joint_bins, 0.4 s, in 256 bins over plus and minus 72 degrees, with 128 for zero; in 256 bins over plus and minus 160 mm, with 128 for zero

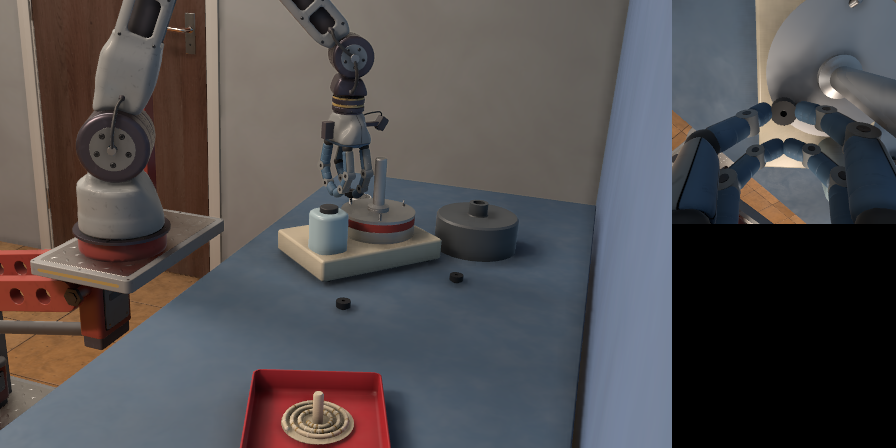R joints -27 12 125 0 44 63, 677 188 120, 0 -1 -100, 81 -58 0, 18, tips 18 -17 147, 18 17 146, -18 5 143, -18 -7 143. Torso joints 311. Camera 1111 -1124 551, -30 89 -34, 94 34 4

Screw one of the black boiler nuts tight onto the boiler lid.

128 129 129 128 126 128 6 128 128 128 128 128 128 128 128 128 128 128 128 128
